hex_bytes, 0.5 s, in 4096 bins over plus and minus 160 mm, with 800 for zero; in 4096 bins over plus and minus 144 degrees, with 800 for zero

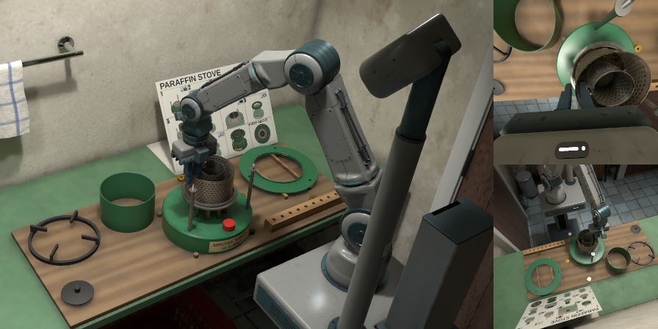R -24 1044 1380, 0 100 0, 80 0 60, 15. Base. Camera 1253, 7 58 81, 99 -12 0

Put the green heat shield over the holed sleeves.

9967A64E6800800800CCE800800800
